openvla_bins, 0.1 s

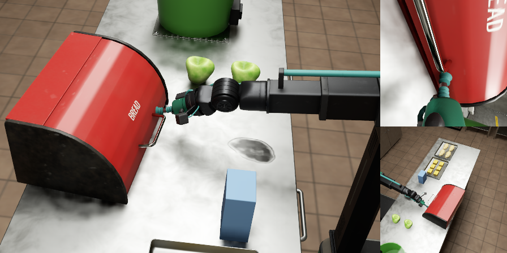R -84 -36 1365, -88 21 43, -42 -75 -51, 0. Camera 911, 6 -76 -65

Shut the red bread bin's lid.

128 131 130 128 126 132 0
